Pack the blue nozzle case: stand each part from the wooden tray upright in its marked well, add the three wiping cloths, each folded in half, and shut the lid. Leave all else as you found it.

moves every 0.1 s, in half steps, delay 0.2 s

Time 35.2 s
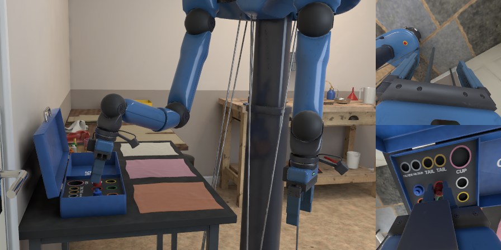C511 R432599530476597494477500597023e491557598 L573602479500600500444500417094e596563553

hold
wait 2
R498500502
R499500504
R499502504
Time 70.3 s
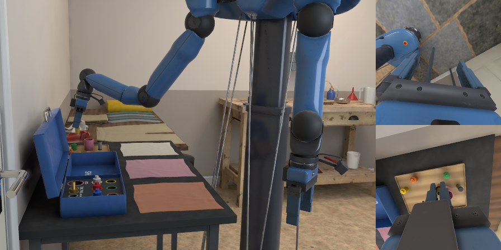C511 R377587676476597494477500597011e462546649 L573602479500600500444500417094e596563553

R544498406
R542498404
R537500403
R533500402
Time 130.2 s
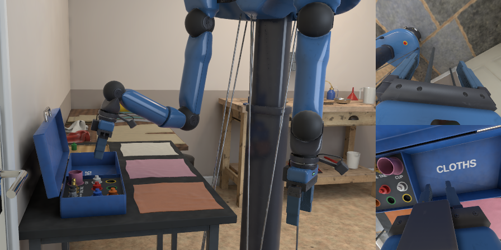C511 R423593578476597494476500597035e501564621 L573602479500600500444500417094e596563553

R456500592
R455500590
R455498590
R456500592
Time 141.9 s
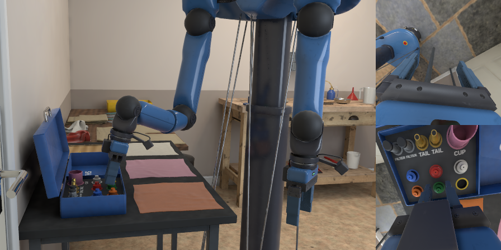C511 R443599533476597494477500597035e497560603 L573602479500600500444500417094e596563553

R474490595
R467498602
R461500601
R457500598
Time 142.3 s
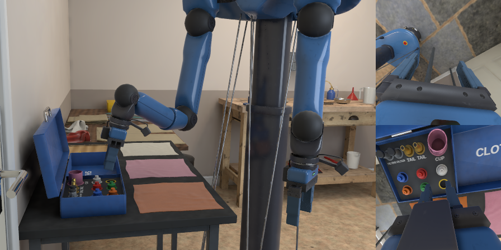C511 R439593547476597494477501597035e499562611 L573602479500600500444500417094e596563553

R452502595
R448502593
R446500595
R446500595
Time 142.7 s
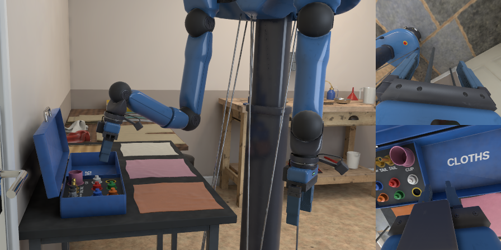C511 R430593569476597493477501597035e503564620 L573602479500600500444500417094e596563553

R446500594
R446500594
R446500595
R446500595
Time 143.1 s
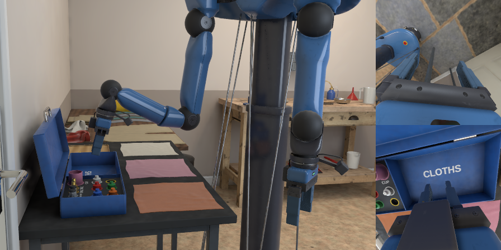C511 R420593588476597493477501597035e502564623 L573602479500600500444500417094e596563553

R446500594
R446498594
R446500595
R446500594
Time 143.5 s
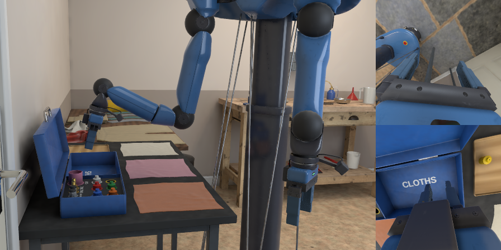C511 R407593612476597493477501597035e495563624 L573602479500600500444500417094e596563553

R447502589
R449508585
R460526565
R472546541
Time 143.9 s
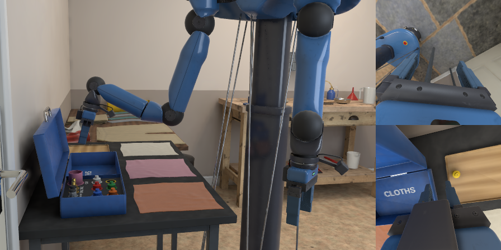C511 R395593632476597493477501597035e485560629 L573602479500600500444500417094e596563553

R485556519
R497554505
R502546500
R502536500
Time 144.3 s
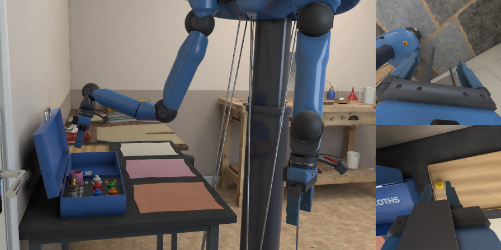C511 R388602643476597494477501597035e480559632 L573602479500600500444500417094e596563553

R500524500
R500514498
hold
R500500500
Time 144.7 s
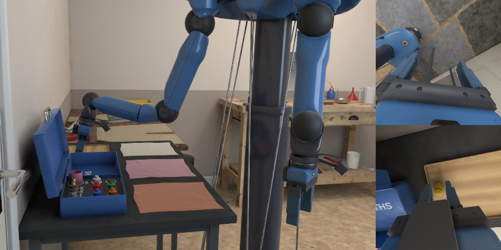C511 R388610643476597494477500597035e481559632 L573602479500600500444500417094e596563553

hold
hold
R500500500500500500495
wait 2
R500498500
R500498500500500500495
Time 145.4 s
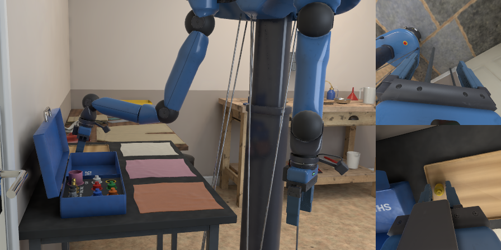C511 R388611643476597494477500597035e481559632 L573602479500600500444500417094e596563553

hold
R500500500500500500495
hold
hold
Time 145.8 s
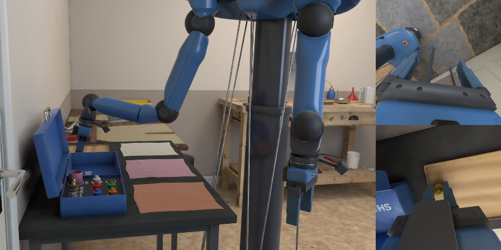C511 R388611643476597494477500597025e481559632 L573602479500600500444500417094e596563553

hold
R500500500500500500495
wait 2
R500490500
R500476500
R500458500
R502442500
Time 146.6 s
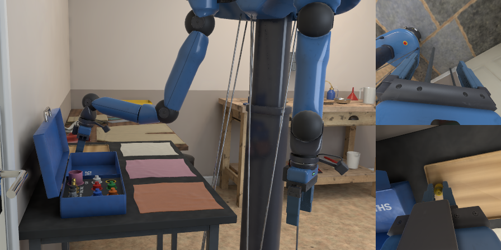C511 R388610643476597494477500597023e481559632 L573602479500600500444500417094e596563553

R505426493
R513420482
R531440453
R549468426
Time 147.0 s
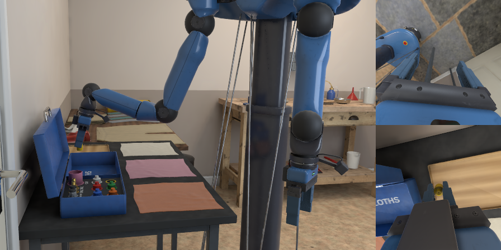C511 R389598642475597494477500597023e480559632 L573602479500600500444500417094e596563553

R557486412
R558494408
R558500408
R556502408
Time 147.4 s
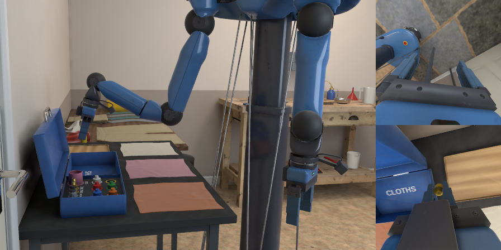C511 R398589628475597495477500597023e487561628 L573602479500600500444500417094e596563553

R557502410
R557502410
R556502408
R556500408
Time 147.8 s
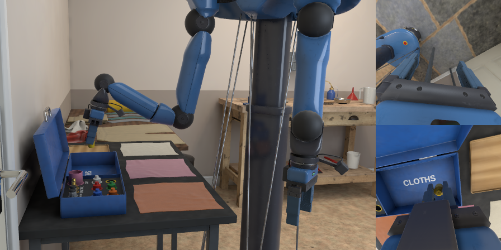C511 R410588607475597495477500597023e497563624 L573602479500600500444500417094e596563553

R556500408
R556500408
R554502408
R550502407
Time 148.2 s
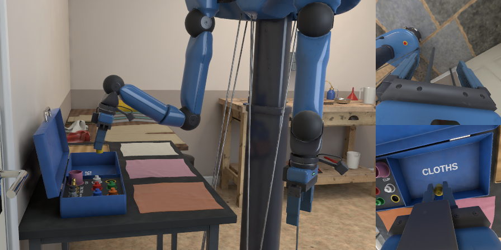C511 R423588587475597495477499597023e503564622 L573602479500600500444500417094e596563553

R544504406
R538506407
R531506412
R522510424
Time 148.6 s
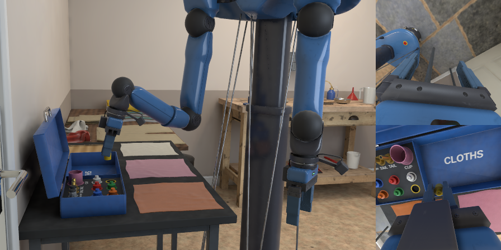C511 R434589567475597495477499597023e503564619 L573602479500600500444500417094e596563553

R513524443
R507536465
R503538483
R501532496
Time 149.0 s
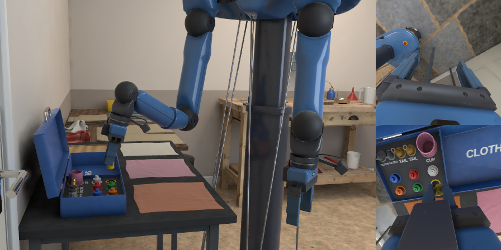C511 R439592550476597495477500597023e500562612 L573602479500600500444500417094e596563553

R500522502
R500514502
R500506500
hold
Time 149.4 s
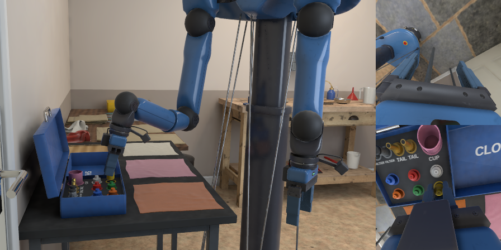C511 R439599548476597494477500597023e500563613 L573602479500600500444500417094e596563553

hold
R502502500
R502504500
hold
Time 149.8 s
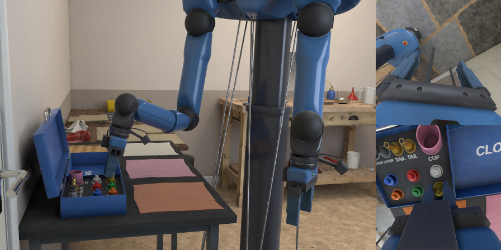C511 R439600548476597494477500597023e501563613 L573602479500600500444500417094e596563553

R500502500
hold
hold
hold
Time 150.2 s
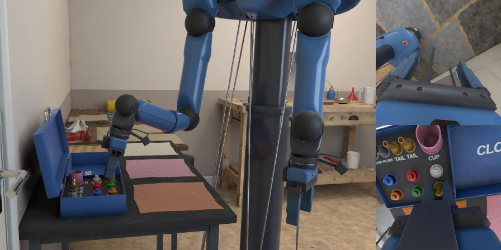C511 R440601548476597494477500597023e501563613 L573602479500600500444500417094e596563553

R500500502
hold
R500502502
hold
R500504502
R500506500
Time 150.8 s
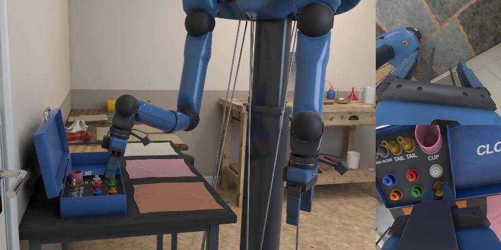C511 R440601548476597494477500597023e501563613 L573602479500600500444500417094e596563553

R502506500
R502506500
R500508500
R500508500
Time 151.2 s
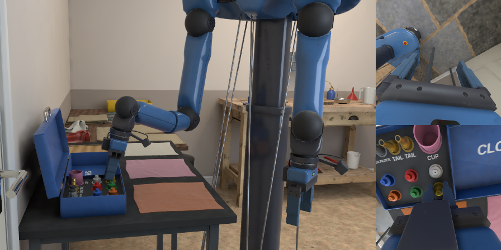C511 R440602548476597494477500597023e501563614 L573602479500600500444500417094e596563553

hold
hold
R500500500
hold
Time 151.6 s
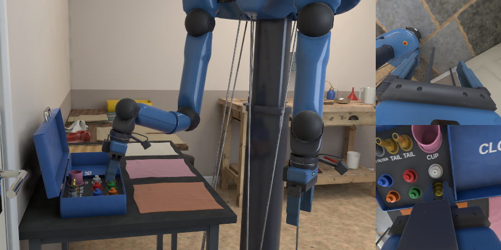C511 R440604548476597494477500597023e501563614 L573602479500600500444500417094e596563553

hold
R500500500500500500511
hold
hold
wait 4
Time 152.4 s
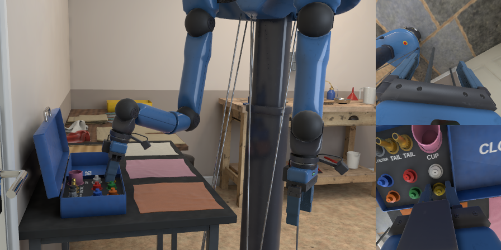C511 R440604548476597494477500597034e501563614 L573602479500600500444500417094e596563553

hold
R500492502 L498500502
R500482502 L496498503
R500470500 L493498505
R500460498500498500500 L491498509500500500496
R506458499502492500500 L490500512
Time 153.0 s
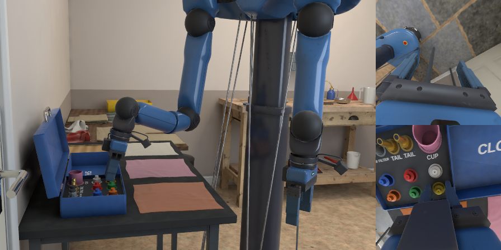C511 R440602548476597494477500597034e501563614 L573602479500600500444500417094e596563553

R512464500504486499500 L486500512500500500494
R518480499504478499500 L482498515
R522496497504470499500 L479498520500500500497
R526502498504466499500 L479498520
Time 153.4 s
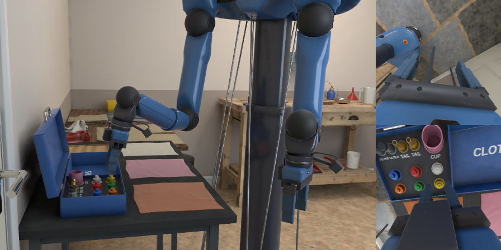C511 R441594548476597494471499596034e500563612 L570602482500600500444500417088e596563554

R526502498504466497503 L479498520500500500497
R526502498504466497500 L479498520
R526504498506466499500 L477498520
R526504498506468499500 L477498520
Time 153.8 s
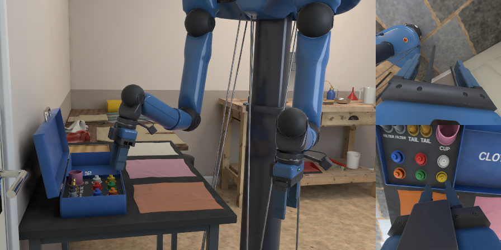C511 R446593547479597491448497586034e502563614 L565601486500600500444500417082e596564557

R526502496504468499500 L479498520500500502495
R526502498504466499500 L479498520
R526502498504466499500 L479498520500500500497
R528504498504466499500 L479498520
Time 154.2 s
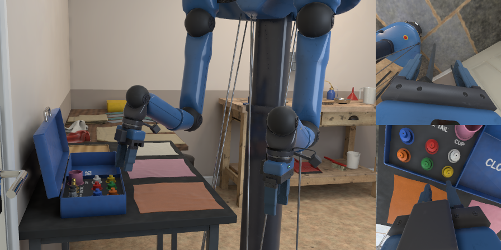C511 R452594547482598490428494570037e504563616 L560601490500600500444500417077e596564558

R528504498506466499500 L479498520
R526502498506468497500 L477498520
R524502498504468497503 L477498520500500500495
R526502498504466499500 L478498518
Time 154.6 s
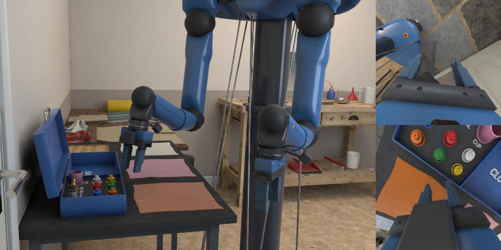C511 R458595546485598489413492548037e506564617 L556601495500600500444500417074e596564560

R526502498504466499500 L479498520502500500497
R526502500504466499500 L479498520
R526502500506466499500 L478500518500500502497
R526504498506468499500 L477498520
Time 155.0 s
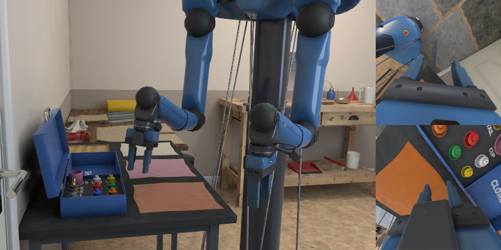C511 R464596546489599489403492523040e506564618 L551600499501600500444500417066e596564560

R526504498504468497500 L477498520
R526502500504466497500 L479498520
R526502498504466499500 L479498520500500500495
R526502498504466499500 L479498520
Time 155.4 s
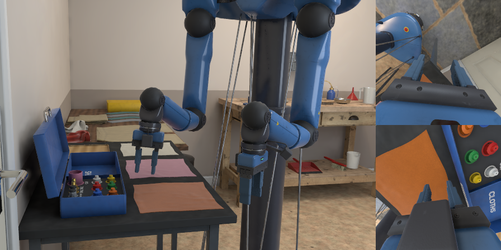C511 R470596545493599490400492498040e507564619 L546600503500600500444500417063e596564561

R526502500506466499503 L479498520500500500497
R526502500506468499500 L477498520
R526502498504468499500 L476498518500500500497
R526504498504466497500 L478498518
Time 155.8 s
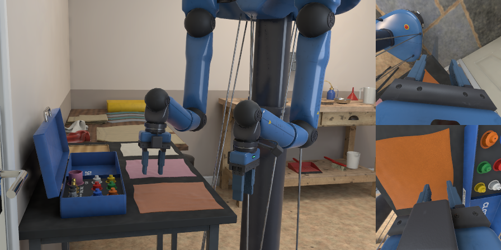C511 R476597545496600493404494471040e508564619 L541600508500600500444500417055e595564561

R526504498504466497500 L479498520
R524502498504466499500 L479498520
R526500500504466499500 L477498520500500500495
R524502500504468499500 L478498518
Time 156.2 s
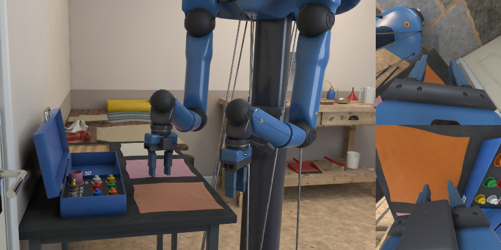C511 R481598545498600495415496447043e508564619 L536599512500600499444500417052e594564561

R522502501504470499500 L480498517
R520502499504474499500 L482498517
R518502499504478499500 L486498512502500502497
R514500500502482498500 L489500510
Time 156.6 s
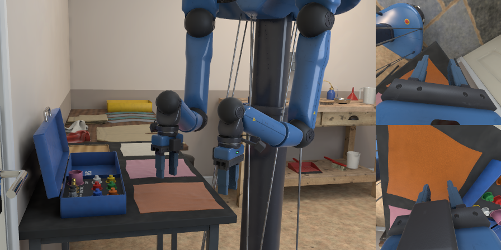C511 R487598544499600498431498428043e509564619 L531599516501600499444500417047e593564561

R510500500502486498500 L491500507500500500500
R508500501502490500500 L493498507
R504500499
R502500500500498500500 L498500502
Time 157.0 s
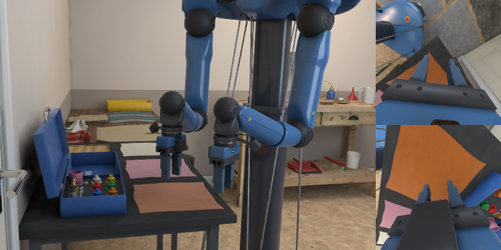C511 R490598544500600500442500418043e509564618 L528599518500600500444500417044e592564561

hold
hold
hold
B499499497
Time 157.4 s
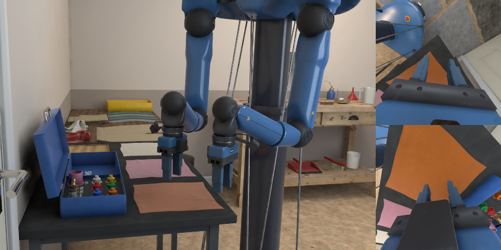C511 R491599544500600500444500417043e509564618 L528599519500600500445500417044e592564561

B498497489
B495495478
B492492467
B489489456
B487486446
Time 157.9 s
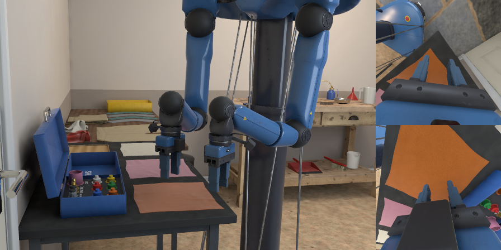C511 R488599548500600501441500419043e509564622 L524599522500600500442500419044e590564561

B485485438
B484484432
B483483428
B482482425
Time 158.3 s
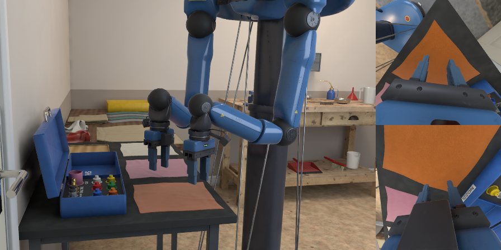C511 R477599570500600500429500430043e509564639 L509599538500600500429500429044e580564566

B481482424
B482482425
B483483428
B484484432
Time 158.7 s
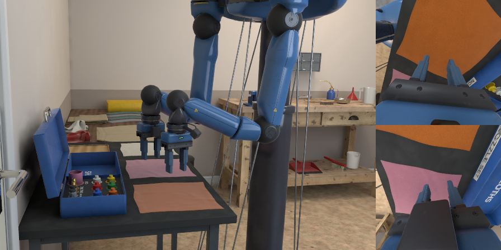C511 R468599602500600500415500448043e515564662 L491599564500600500415500447044e567564576

B485485439
B488487448
B490489457
B493492467
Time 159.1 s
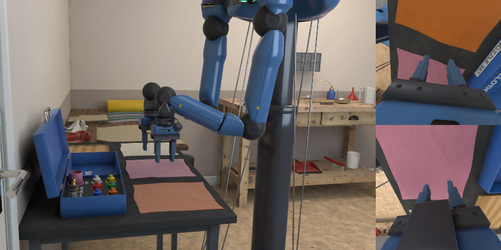C511 R466599634500600500406500467043e525564682 L482599591500600500406500466044e558564587

B495495478
L499500496 B498498490
hold
hold
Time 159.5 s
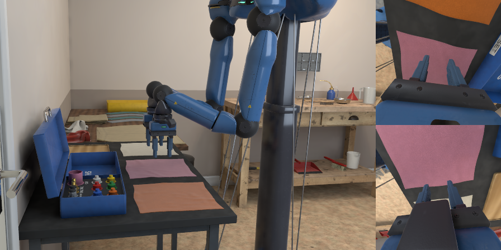C511 R468599649500600500403500477043e532564691 L479599606500600499403500476044e554564593

hold
hold
hold
R502508502 L500508502
